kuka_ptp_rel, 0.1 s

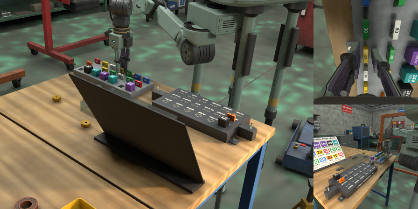R joints 91 104 -64 132 118 -98 -66, 518 -113 905, 0 0 -100, 93 37 0, 21. Torso joints 561. Base. Camera 1104 1175 1487, -45 -76 -47, -87 49 5

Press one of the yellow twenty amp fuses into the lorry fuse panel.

PTP_REL {A1 -0.02, A2 -0.04, A3 -0.06, A4 0.01, A5 -0.03, A6 0.01, A7 -0.01}
GRIP(0.0)
